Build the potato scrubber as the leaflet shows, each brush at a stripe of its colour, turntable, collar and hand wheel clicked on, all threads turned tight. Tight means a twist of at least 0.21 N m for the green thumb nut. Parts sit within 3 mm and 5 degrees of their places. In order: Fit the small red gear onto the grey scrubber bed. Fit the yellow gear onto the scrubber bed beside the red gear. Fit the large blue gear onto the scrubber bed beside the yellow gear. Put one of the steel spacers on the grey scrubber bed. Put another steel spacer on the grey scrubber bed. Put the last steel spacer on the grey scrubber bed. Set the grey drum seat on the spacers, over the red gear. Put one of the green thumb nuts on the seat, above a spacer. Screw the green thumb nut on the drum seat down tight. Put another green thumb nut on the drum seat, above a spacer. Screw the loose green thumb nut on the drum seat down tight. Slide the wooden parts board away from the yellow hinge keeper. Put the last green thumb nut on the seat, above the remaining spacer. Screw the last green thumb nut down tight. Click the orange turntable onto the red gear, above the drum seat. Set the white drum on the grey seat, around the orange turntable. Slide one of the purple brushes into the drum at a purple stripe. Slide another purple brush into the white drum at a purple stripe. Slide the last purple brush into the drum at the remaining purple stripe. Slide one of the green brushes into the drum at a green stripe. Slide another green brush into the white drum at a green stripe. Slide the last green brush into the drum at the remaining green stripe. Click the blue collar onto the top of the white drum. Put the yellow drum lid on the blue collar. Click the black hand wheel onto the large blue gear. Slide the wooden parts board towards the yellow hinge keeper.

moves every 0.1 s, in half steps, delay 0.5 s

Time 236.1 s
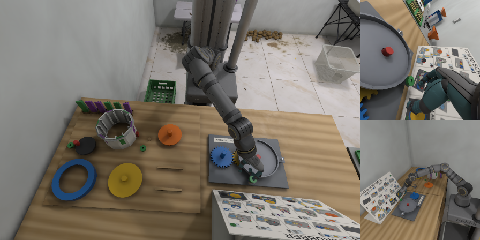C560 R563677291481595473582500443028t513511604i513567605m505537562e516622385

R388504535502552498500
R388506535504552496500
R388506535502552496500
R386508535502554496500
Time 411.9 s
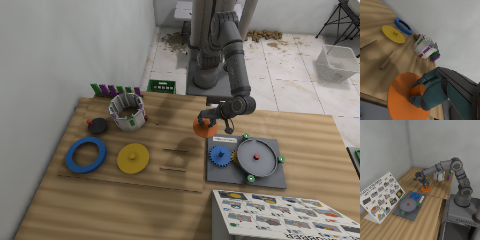C560 R531672342499600500409499542017t513522604i520552605m505551605e543599407

R609494431500448498500
R609498433500448500500
R607502433498448500500
R605508435498448500500
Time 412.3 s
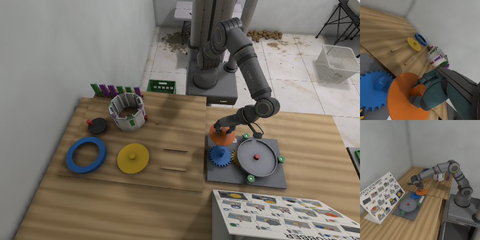C560 R548671332499600501401499516017t513522604i520552605m505551605e547603401

R599516437498452498500
R578528451500462498500
R554536466500474498500
R528532482t501520494m500492497
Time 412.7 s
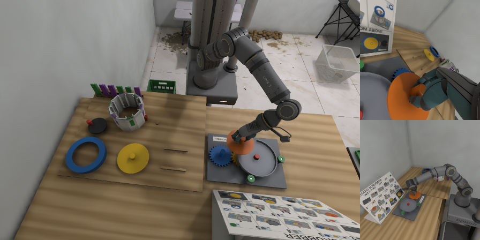C560 R565670321499600501401499488017t513522604i520552605m505551605e553608395

hold
hold
hold
hold
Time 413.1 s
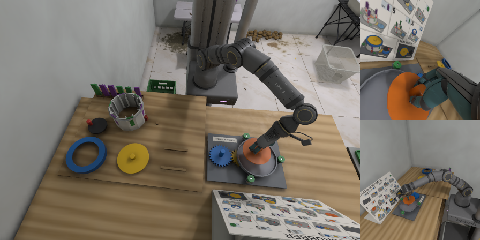C560 R581674312499600501407500463017t513522604i520552605m505551605e561617388

R498498500
hold
R498502500498500502500
R498506500496500502500
